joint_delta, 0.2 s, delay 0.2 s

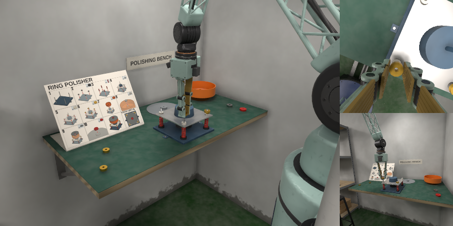R joints 16 43 113 0 24 -32, 711 -200 153, 0 0 -100, 27 -96 0, 28. Torso joints 227. Base. Camera -85 608 625, 68 -62 -39, -67 -74 1

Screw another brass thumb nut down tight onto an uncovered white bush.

R500511501501488499488 B500500500
